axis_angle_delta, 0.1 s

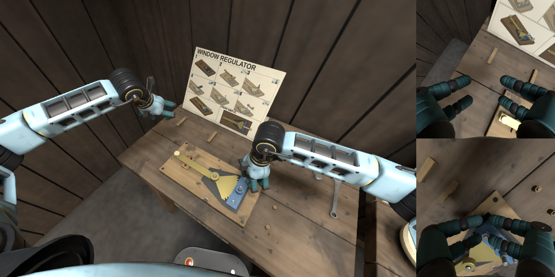R 394 -91 848, 0 0 -100, -92 -40 0, 7, tips 19 -12 109, 19 12 109, -19 11 110, -19 -14 113. L 561 267 945, 49 -4 -87, 6 -99 8, 40, tips 19 28 112, 19 -28 112, -19 -28 112, -19 28 112. Base. Camera 129 13 1369, 62 10 -77, 17 -99 0

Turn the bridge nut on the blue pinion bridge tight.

right position: 0.9 0.7 0.0; rotation: 0.00 0.00 1.00 35.2; index: 0.0 0.0 0.0; middle: 0.0 -0.1 0.0; ring: 0.0 0.2 -0.4
left position: 0.0 0.0 0.0; gripper: 4.0; thumb: 0.0 0.1 0.0; index: 0.0 0.0 0.0; middle: 0.0 -0.1 0.0; ring: 0.0 0.0 0.0
base: 0.0 0.0 0.0
